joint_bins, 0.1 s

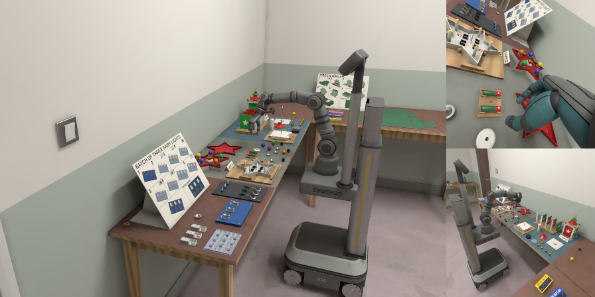R joints 4 13 -9 89 40 72 -74, 486 28 905, -10 7 -99, 59 81 -1, 16, tips 13 20 105, 13 60 105, 5 37 63. Torso joints 350. Base. Camera -93 2070 1640, 33 -87 -37, -93 -36 -1

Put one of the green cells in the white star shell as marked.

128 143 132 111 126 143 117 14 129 139 126 129 116 126 129 128 127 128 128 128 128
